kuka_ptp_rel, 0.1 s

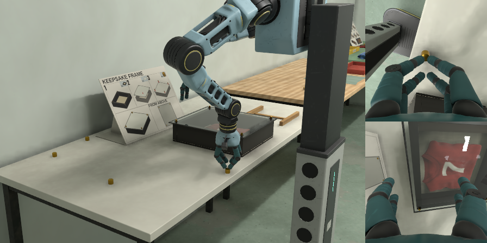R joints 65 20 -87 68 78 -82 -132, 489 -98 972, -16 0 -99, -99 0 16, 112, tips 18 -66 131, 19 66 131, -19 66 131, -19 -66 131. L joints 43 59 -123 120 10 -46 -58, 161 193 834, 6 -16 -99, 94 35 0, 4, tips 19 9 131, 19 -11 131, -19 -9 132, -19 9 132. Torso joints 894. Base. Camera -553 1505 1446, 55 -78 -30, -82 -57 0

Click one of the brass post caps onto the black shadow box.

L: PTP_REL {A1 -0.05, A2 -0.10, A3 0.03, A4 0.04, A5 -0.02, A6 -0.14, A7 0.06}
L: GRIP(33.8)
